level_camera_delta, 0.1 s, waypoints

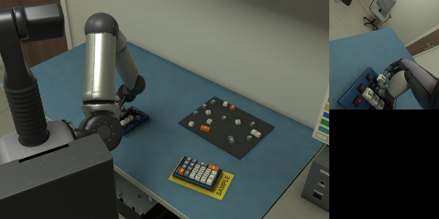R -171 946 1152, 0 100 0, -74 0 67, 5, tips 14 25 91, 15 50 92, 6 36 58, -8 34 51. Base. Camera 1787, 1 62 78, 100 -1 0

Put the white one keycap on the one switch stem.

R499501501500501501495t500503498i500497498m500500500r500500500 B500500501
